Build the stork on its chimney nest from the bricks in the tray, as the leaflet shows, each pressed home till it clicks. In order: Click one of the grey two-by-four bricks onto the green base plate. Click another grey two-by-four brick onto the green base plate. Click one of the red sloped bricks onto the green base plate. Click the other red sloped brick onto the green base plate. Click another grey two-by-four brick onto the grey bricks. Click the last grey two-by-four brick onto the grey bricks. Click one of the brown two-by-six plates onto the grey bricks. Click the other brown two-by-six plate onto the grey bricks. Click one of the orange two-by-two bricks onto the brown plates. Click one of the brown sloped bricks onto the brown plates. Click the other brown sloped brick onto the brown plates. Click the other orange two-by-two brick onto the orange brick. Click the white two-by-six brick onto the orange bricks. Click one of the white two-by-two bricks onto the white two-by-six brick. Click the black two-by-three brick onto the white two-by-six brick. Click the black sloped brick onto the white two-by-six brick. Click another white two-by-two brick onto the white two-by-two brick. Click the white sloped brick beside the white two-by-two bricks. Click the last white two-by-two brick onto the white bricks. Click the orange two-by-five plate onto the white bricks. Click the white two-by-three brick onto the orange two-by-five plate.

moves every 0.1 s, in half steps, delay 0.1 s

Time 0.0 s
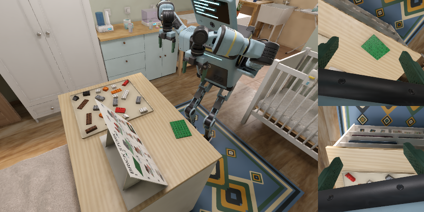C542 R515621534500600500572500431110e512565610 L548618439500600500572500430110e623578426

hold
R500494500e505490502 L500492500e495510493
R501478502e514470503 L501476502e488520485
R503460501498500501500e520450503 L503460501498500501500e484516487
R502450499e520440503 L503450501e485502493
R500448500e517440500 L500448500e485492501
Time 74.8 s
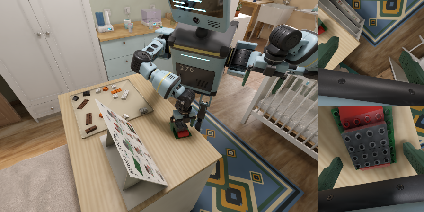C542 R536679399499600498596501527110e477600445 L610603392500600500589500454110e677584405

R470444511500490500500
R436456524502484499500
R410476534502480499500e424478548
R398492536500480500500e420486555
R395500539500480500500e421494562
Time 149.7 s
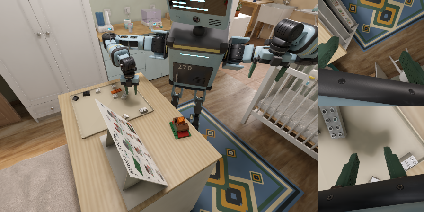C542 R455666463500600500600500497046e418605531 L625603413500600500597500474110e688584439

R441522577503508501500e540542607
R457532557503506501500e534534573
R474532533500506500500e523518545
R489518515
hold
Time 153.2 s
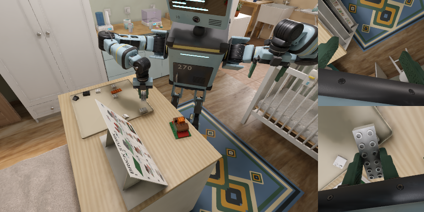C542 R482657439499600500600501507031e423590492 L625603413500600500597500474110e688584439

R585484430499490498500
R587486431498490501500
R591488434498490501500
R591490436499490498500e576488418
R592490438499490498500
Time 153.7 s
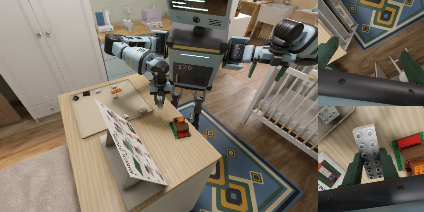C542 R506653421499600500599501517031e440585465 L625603413500600500597500474110e688584439

R592492438498490501500
R593494440498490501500
R587494442499492498500e585500447
R568506453499494498500
R546518468
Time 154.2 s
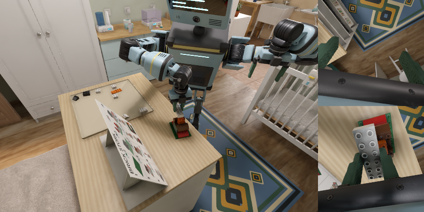C542 R530652405499600500597501525031e463584447 L625603412500600500597500474110e688584439

R522518483498498501500
R504512494
hold
R498504501
hold
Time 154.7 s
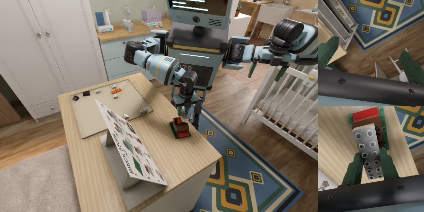C542 R535655402499600500597501526031e470587443 L625603413500600500597500474110e688584439

hold
hold
R499510503
R499522503
R498526501
R497520499
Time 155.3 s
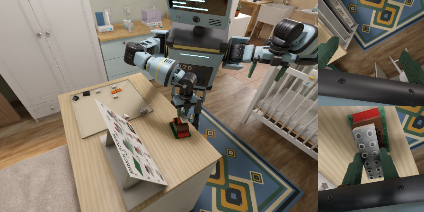C542 R534658403499600500597501526031e470588443 L625603413500600500597500474110e688584439

R500516500
R500512500
R500510500
R500508500
R500512500
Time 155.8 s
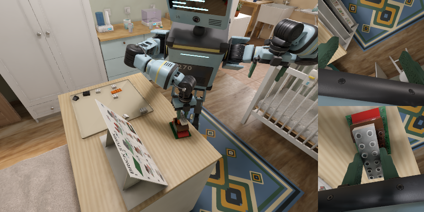C542 R534662403499600500596501526031e470590442 L625603413500600500597500474110e688584439

R500516500
R500520500
R500520500
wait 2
R500514500
R500506500
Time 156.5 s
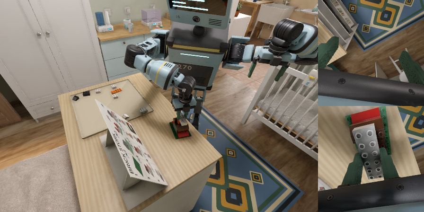C542 R534663403499600499596501526031e470591442 L625603413500600500597500474110e688584439

hold
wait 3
R500500500
hold
hold
hold
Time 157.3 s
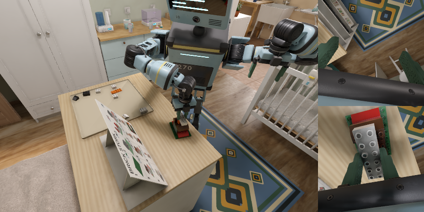C542 R534663403499600499596501526031e470591442 L625603413500600500597500474110e688584439

R500500500500500500515
hold
hold
hold
R500490500
